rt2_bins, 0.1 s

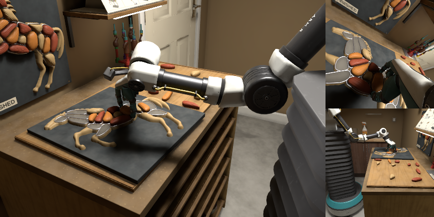R 564 -309 51, 0 0 -100, 70 -71 0, 40, tips 15 9 124, 15 83 125, 6 45 63, -10 43 56, -22 41 51. Base. Camera 325 439 471, 14 -87 -47, -99 -15 -1

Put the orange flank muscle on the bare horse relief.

0 128 128 128 128 128 128 186 128 123 128 128 133 129 128 128 128 128 128 128 128 128 128 128 128 128
